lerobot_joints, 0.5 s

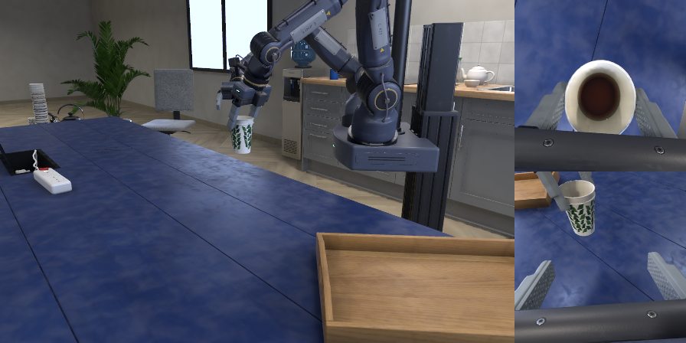R joints -17 53 3 81 58 50 64, 514 160 993, -6 90 -42, 100 7 0, 100. L joints 15 13 -12 104 12 44 108, 461 354 973, 35 -25 -90, -57 -82 1, 68. Torso joints 497. Camera 261 1496 1172, 13 -95 -29, -99 -13 -1
{"right_j1.pos": -17.3, "right_j2.pos": 53.2, "right_j3.pos": 3.1, "right_j4.pos": 81.3, "right_j5.pos": 58.5, "right_j6.pos": 50.3, "right_j7.pos": 64.5, "right_grip.pos": 91, "left_j1.pos": 15.4, "left_j2.pos": 13.0, "left_j3.pos": -11.9, "left_j4.pos": 103.7, "left_j5.pos": 12.0, "left_j6.pos": 43.5, "left_j7.pos": 107.5, "left_grip.pos": 62, "t1.pos": 497.0}

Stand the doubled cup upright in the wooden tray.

{"right_j1.pos": -16.4, "right_j2.pos": 50.9, "right_j3.pos": 3.3, "right_j4.pos": 84.5, "right_j5.pos": 59.8, "right_j6.pos": 48.5, "right_j7.pos": 63.5, "right_grip.pos": 91, "left_j1.pos": 25.3, "left_j2.pos": 8.2, "left_j3.pos": -19.7, "left_j4.pos": 105.1, "left_j5.pos": 17.0, "left_j6.pos": 41.7, "left_j7.pos": 106.4, "left_grip.pos": 61, "t1.pos": 497.0}
